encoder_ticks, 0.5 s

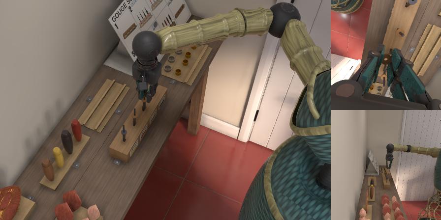R joints 85 33 99 108 88 98 -38, 688 -32 197, 0 -1 -100, 93 38 0, 16. Torso joints 629. Base. Camera -61 630 1497, 41 -41 -81, -68 -74 3
3020,2428,3176,3278,3051,3164,1616,16,629,0,0,2048

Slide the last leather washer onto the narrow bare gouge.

3030,2309,3155,3242,3051,3150,1701,9,631,0,0,2048
